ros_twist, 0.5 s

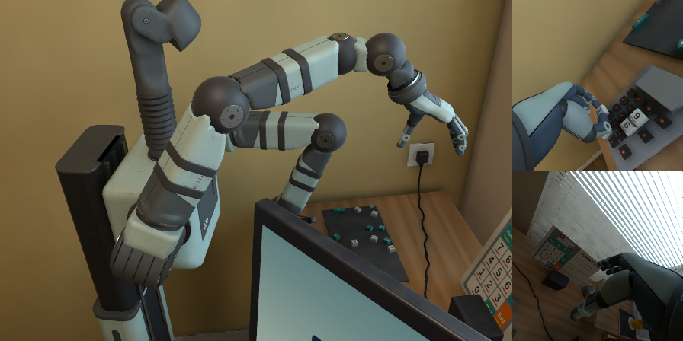R 562 15 564, 0 0 -100, 100 0 0, 81, tips 13 -10 103, 18 89 104, 3 90 105, -11 90 102. L 245 331 40, 1 -1 -100, 24 -97 1, 6, tips 14 -25 91, 15 -51 92, 5 -38 53, -9 -36 47. Base. Camera 402 -822 1065, -16 81 -56, 99 16 -6

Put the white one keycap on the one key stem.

right_twist: {linear: {x: 0.000, y: 0.000, z: 0.000}, angular: {x: 0.00, y: 0.00, z: 0.00}}
right_gripper: {position: 0.081}
right_thumb: {thumb_x: 0.000, thumb_y: 0.000, thumb_z: 0.000}
right_index: {index_x: 0.000, index_y: 0.000, index_z: 0.000}
right_middle: {middle_x: 0.000, middle_y: 0.000, middle_z: 0.000}
right_ring: {ring_x: 0.000, ring_y: 0.000, ring_z: 0.000}
left_twist: {linear: {x: -0.003, y: 0.002, z: -0.030}, angular: {x: 0.01, y: -0.01, z: 0.03}}
left_gripper: {position: 0.000}
left_thumb: {thumb_x: -0.001, thumb_y: 0.002, thumb_z: 0.000}
left_index: {index_x: 0.000, index_y: -0.002, index_z: 0.001}
left_middle: {middle_x: 0.000, middle_y: 0.000, middle_z: 0.000}
left_ring: {ring_x: 0.000, ring_y: 0.000, ring_z: 0.000}
cmd_vel: {linear: {x: 0.000, y: 0.000}, angular: {z: 0.000}}
